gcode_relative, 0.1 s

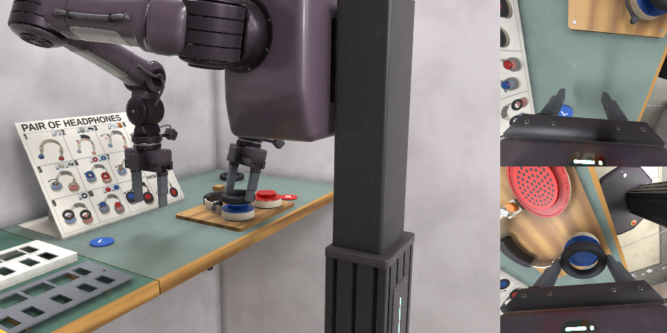R 288 -142 75, 10 22 -97, -92 39 0, 86. L 406 53 86, 0 0 -100, -100 1 0, 70. Base. Camera -394 803 375, 55 -81 -20, -83 -56 -1

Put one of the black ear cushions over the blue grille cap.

T1 G91 G1 X1.0 Y0.0 Z-0.2 A0.0 B0.0 C0.0 S76.8
